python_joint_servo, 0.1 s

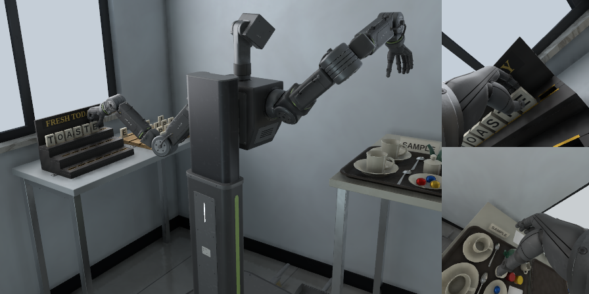R joints 33 131 -11 104 129 -69 3, 359 -438 420, 0 0 -100, 100 0 0, 81, tips 13 -10 103, 18 89 104, 3 90 105, -11 90 102, -24 88 86. L joints -23 27 119 97 16 -68 -7, -150 762 132, -12 42 -90, 16 -89 -43, 19, tips 12 -23 104, 20 -54 106, 4 -54 106, -8 -35 48, -18 -35 43. Torso joints 677. Base. Camera -1222 -1163 713, 67 67 -32, 70 -71 -3
right.servo_j([0.573, 2.286, -0.191, 1.807, 2.251, -1.202, 0.060])
right.gripper.move(0.081)
right.move_thumb(0.013, -0.010, 0.103)
right.move_index(0.018, 0.089, 0.104)
right.move_middle(0.003, 0.090, 0.105)
right.move_ring(-0.011, 0.090, 0.102)
right.move_little(-0.024, 0.088, 0.086)
left.servo_j([-0.394, 0.477, 2.070, 1.689, 0.282, -1.186, -0.131])
left.gripper.move(0.019)
left.move_thumb(0.012, -0.023, 0.104)
left.move_index(0.020, -0.054, 0.106)
left.move_middle(0.004, -0.054, 0.106)
left.move_ring(-0.008, -0.035, 0.048)
left.move_little(-0.018, -0.035, 0.043)
torso.move(0.677)
base.move(0.000, 0.000, 0.000)

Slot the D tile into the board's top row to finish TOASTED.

right.servo_j([0.572, 2.286, -0.191, 1.807, 2.251, -1.201, 0.061])
left.servo_j([-0.365, 0.515, 2.006, 1.748, 0.213, -1.255, -0.064])
left.gripper.move(0.022)
left.move_thumb(0.013, -0.021, 0.104)
left.move_index(0.020, -0.058, 0.105)
left.move_middle(0.005, -0.056, 0.105)
left.move_ring(-0.008, -0.033, 0.052)
left.move_little(-0.018, -0.032, 0.047)
